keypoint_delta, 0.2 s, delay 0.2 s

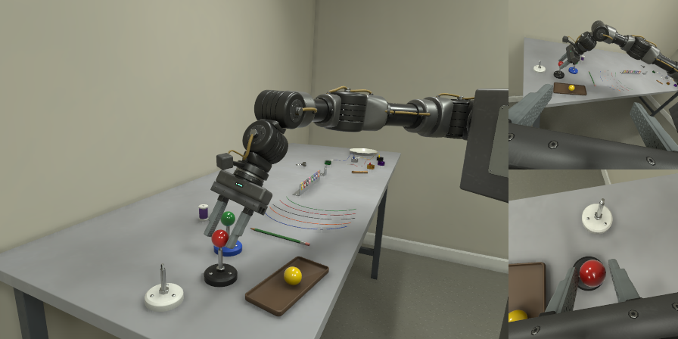R -63 285 609, -42 85 -31, -83 -22 51, 43. L 334 19 292, -51 30 80, 81 -12 57, 110. Camera 1225, 0 24 97, 100 -1 0

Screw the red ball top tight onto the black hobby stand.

R500500500490497505510503496 L500500500
